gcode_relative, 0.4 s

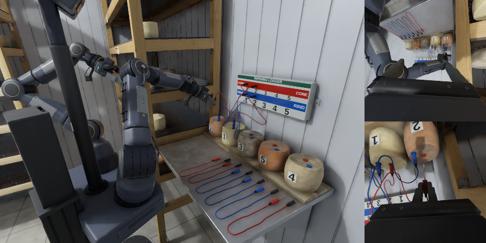R 665 -89 1118, 76 -33 -56, 47 88 11, 11. L 230 105 1292, 52 -63 -58, 77 64 0, 110. Base. Camera -213 -681 1404, 67 65 -36, 68 -73 -5

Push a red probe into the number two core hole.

T1 G91 G1 X35.3 Y-4.0 Z-22.9 A-5.9 B-0.6 C1.1 S0.3
T2 G91 G1 X0.9 Y-0.4 Z-0.1
